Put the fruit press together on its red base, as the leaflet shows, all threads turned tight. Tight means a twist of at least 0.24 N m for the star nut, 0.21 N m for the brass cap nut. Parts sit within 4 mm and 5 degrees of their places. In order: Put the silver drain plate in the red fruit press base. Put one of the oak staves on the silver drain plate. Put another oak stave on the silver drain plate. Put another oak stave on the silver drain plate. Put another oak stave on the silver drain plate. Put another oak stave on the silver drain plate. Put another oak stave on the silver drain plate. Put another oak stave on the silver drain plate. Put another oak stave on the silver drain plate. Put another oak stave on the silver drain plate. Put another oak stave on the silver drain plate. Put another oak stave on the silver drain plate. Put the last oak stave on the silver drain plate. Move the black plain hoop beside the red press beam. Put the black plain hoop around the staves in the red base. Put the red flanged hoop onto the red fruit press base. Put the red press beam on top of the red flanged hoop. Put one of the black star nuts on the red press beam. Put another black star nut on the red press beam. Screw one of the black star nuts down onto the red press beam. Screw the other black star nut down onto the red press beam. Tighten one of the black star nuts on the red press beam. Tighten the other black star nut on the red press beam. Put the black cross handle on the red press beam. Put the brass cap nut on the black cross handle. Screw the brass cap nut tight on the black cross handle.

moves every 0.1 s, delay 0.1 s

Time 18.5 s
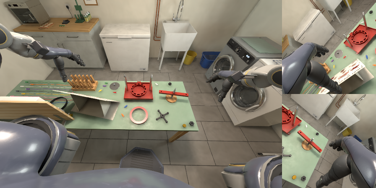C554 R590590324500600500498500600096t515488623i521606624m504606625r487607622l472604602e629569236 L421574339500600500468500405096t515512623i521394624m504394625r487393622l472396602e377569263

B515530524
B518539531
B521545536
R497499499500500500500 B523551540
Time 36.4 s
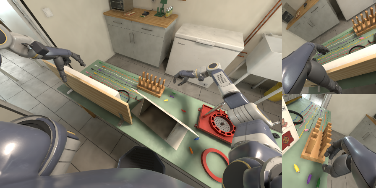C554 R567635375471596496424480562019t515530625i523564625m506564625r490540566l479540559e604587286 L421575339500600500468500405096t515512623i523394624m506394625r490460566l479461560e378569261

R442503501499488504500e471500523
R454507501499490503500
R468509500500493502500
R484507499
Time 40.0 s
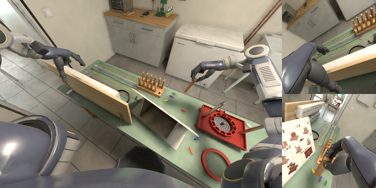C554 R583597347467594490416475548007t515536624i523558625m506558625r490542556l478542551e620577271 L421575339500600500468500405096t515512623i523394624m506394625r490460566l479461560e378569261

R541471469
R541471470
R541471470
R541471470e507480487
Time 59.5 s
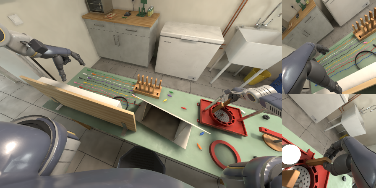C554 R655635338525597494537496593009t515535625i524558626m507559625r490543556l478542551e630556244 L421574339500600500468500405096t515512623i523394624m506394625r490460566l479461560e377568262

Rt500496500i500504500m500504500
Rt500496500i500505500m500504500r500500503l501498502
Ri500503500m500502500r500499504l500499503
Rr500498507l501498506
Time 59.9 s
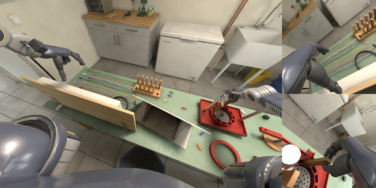C554 R655635338525597494537496593018t515531625i524563626m507564625r490542557l478541552e630556244 L421574339500600500468500405096t515512623i523394624m506394625r490460566l479461560e377568262

Rr500499504l500499504
Rr500500503l500500503
Rr500500502l500500502
R499498500r500500502
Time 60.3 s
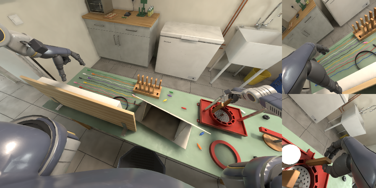C554 R655635338525597494537496593020t515529625i524564626m507564625r490541563l478540557e630556244 L421574339500600500468500405096t515512623i523394624m506394625r490460566l479461560e377568262

R493488502500498500500r500500502
R483479507500495500500r500500502l500500501e499484503
R467483514500490500500e498485510
R452494522500485500500r500499501
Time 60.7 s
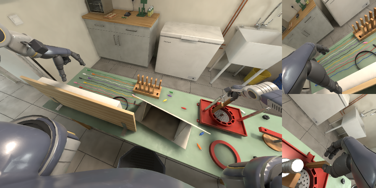C554 R650630341525597496532496595020t515529625i524564626m507564625r490541566l478539559e630553244 L421574339500600500468500405096t515512623i523394624m506394625r490460566l479461560e377568262

R446501525500483500500
R445501525500483500500e497503521
R446501524500483500500e495501526
R446501524500483500500e494502526
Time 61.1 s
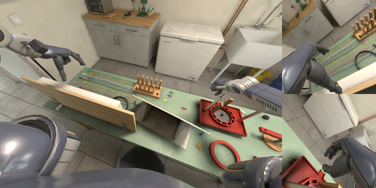C554 R627630352526597502507496600020t515529625i524564626m507564625r490540566l478540559e629553252 L422574339500600500468500405096t515512623i523394624m506394625r490460566l479461560e378568262

R445501523501483501500e492502528
R446500524501483500500
R446501522500483500500
R445501521500483500500e487503530
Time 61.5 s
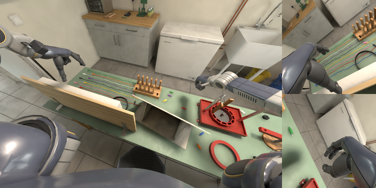C554 R603631363525596509481496598020t515529625i524564626m507564625r490540566l478540559e625553264 L421574339500600500468500405096t515512623i523394624m506394625r490460566l479461560e378568262

R444500519501483500500e485501530
R444499518501483500500e484504529
R444500516500483501500e482507529
R443500514500483501500e479506530
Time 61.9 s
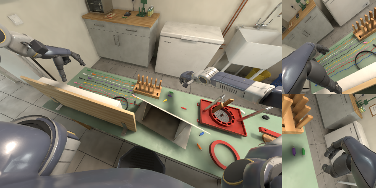C554 R578632372522596515457496590020t515529625i524564626m507564625r490540566l478540559e619555277 L422574339500600500468500405096t515512623i523394624m506394625r490460566l479461560e378569262

R442500512501483500500e479507527
R442499511501483500500e477508527
R442500509500483500500e474510527
R442499508501483501500e473512525
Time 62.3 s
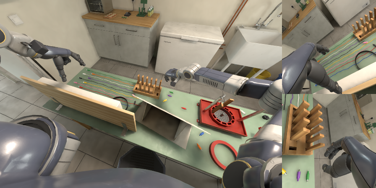C554 R553632377517596520435496576020t515529625i524564626m507564625r490540566l478540559e610557289 L421574339500600500468500405096t515512623i523394624m506394625r490460566l479461560e378568262

R442499507501483501500e471514524
R443499507501483500500e467515524
R443499507500483500500e464516522
R443499507500483501500e460515521
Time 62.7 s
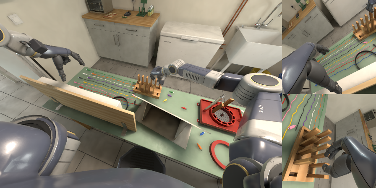C554 R527631381511596524417495556020t515529625i524564626m507564625r490540566l478540559e597562299 L422574339500600500468500405096t515512623i523394624m506394625r490460566l479461560e378568262

R443501507501483501500
R447503507501485500500
R464512503501489500500
R483518501501494500500
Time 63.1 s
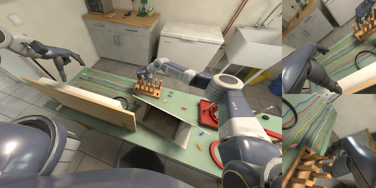C554 R502633385505597526407495535020t515529625i524564626m507564625r490540566l478540559e578570307 L422574338500600500468500405096t515512623i523394624m506394625r490460566l479461560e378568261

R496513500
hold
hold
hold
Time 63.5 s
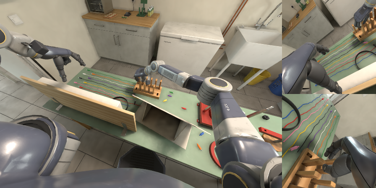C554 R500638385504596526405495532020t515529625i524564626m507564625r490540566l478540559e573574308 L422574338500600500468500405096t515512623i523394624m506394625r490460566l479461560e378568261

hold
hold
hold
R502499498
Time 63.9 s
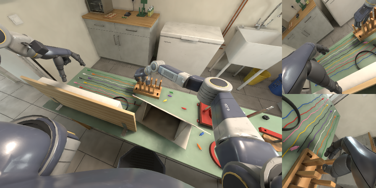C554 R500638385504596527406495532020t515529625i524564626m507564625r490540566l478540559e573574308 L422574338500600500468500405096t515512623i523394624m506394625r490460566l479461560e378568261

hold
hold
hold
R500505498499499501500
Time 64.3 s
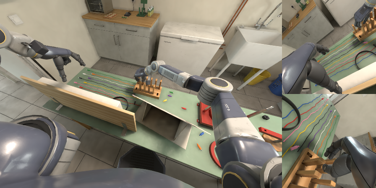C554 R500638385504596527406495532020t515529625i524564626m507564625r490540566l478540559e573574308 L422574338500600500468500405096t515512623i523394624m506394625r490460566l479461560e378568261

R500512498
R501514498499499500500
R501511498t500505500i500495500m500496500
R501506499t500506500m500495500
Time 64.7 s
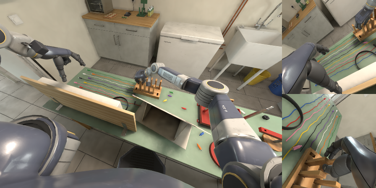C554 R500643385503597525405495531019t515530625i524564626m507564625r490540566l478540559e572578307 L422574338500600500468500405096t515512623i523394624m506394625r490460566l479461560e378568261

Ri500494500m500495500
Rt500505500i500494500m500495500
Rt500501500m500494500
Rt501505498i499497499m499498499
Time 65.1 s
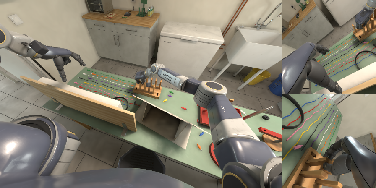C554 R500644385503597525405495531009t515534625i524558626m507558626r490540566l478540559e571579307 L422574338500600500468500405096t515512623i523394624m506394625r490460566l479461560e378568261

Rt502513495i498495497m499496497r500500498l501500498
Rt502521492i498493496m499494496r500500497
Rt502520493i498491496m500493496r500500497l501500497
Rm500492496r500500497
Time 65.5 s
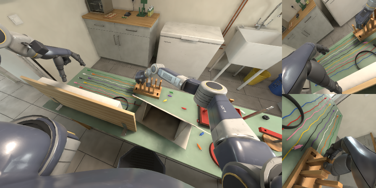C554 R500644385503597525405495531007t515536624i524558625m506558625r490540564l479540557e571579307 L422574338500600500468500405096t515512623i523394624m506394625r490460566l479461560e378568261

R500496498t502518494r500500497l500500498e499495502
R500483498r500500497l500500498
R501468499r500500497l500501498
R501453499
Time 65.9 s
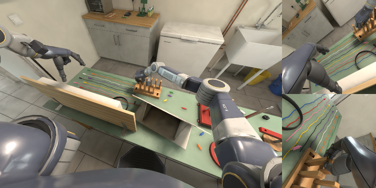C554 R500639385503597525405495531007t515536624i523558625m507558625r490540561l479540555e572576308 L422574338500600500468500405096t515512623i523394624m506394625r490460566l479461560e378568261

R502444498r500501497l500501498e508469503
R503440498500501500500e507466502
R507441497500502500500e509466500
R520449492500507500500r500501499l500501498e522467493
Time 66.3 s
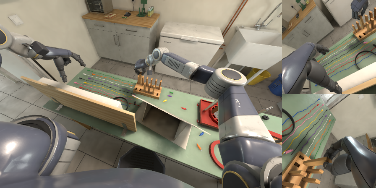C554 R501616385503597525405495532007t515536624i523558625m507558625r490541558l478541552e576564309 L422575338500600500468500405096t515512623i523394624m506394625r490460566l479461560e378569261

R535460487500513500500e533469487 L501499499
R548476484500517500500e540472480
R554490482499520500500r499501499e540474475
R556496481499521500500e537476472
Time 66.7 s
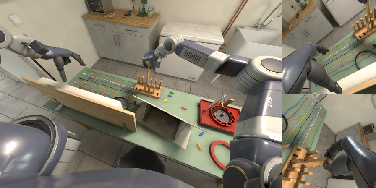C554 R517601379509597524414495551007t515536624i523558625m507558625r490541557l478542551e590549303 L422574339500600500468500405096t515512623i523394624m506394625r490460566l479461560e378568261

R556497481500521500500e533476470
R556497481500521500500e529478469
R556497481499521500500e528488469
R556497481499521500500e530508470
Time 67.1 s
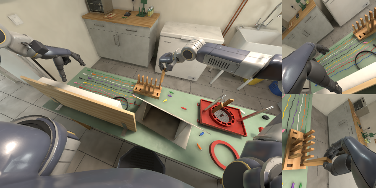C554 R542600371516597520435495575007t515536624i523558625m507558625r490542556l478542551e605538290 L421574339500600500468500405096t515512623i523394624m506394625r490460566l479461560e378568262

R556497481500521500500e529519471
R557498482500521500500e526518470
R557498482499521500500e521518472
R556497482499521500500e518512471
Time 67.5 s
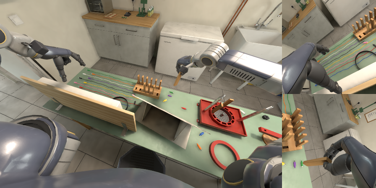C554 R567599364521597514462495592007t515536624i523558625m507558625r490542556l478542551e618543276 L421574339500600500468500405096t515512623i523394624m506394625r490460566l479461560e378569262

R556497481500521499500e514503471
R556497481500521499500e511495471
R556497482499521500500e508493474
R557497482499521500500e507496475
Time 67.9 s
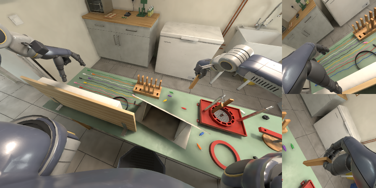C554 R592598356524597507493495600007t515536624i523558625m507558625r490542556l478542551e625546262 L421574339500600500468500405096t515512623i523394624m506394625r490460566l479461560e378568262

R557498482500521499500e505497478
R557497482500521499500e504496479
R556497481500521499500e503496481
R556497481500521500500t501518493i499491497r500501500e502498485
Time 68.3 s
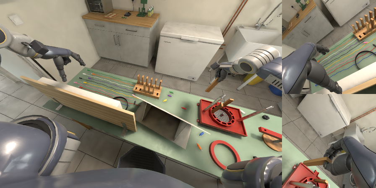C554 R617597348525597498525495597007t515536624i523558625m507558625r490542556l478542551e628544251 L421574339500600500468500405096t515512623i523394624m506394625r490460566l479461560e378568262

R556497482500521500500e501497488
R557497482500521499500e501499491
R556498482499521499500e501501494
R555503482499521500500e501503497
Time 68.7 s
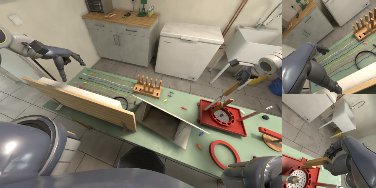C554 R642596340524597490554495584007t515536624i524558625m507558625r490543556l478542551e629543245 L421574339500600500468500405096t515512623i523394624m506394625r490460566l479461560e378569262

R552510483500519500500e501506501
R540527486500515499500e502514503
R526544491500510499500e502521505
R512553496e502526506
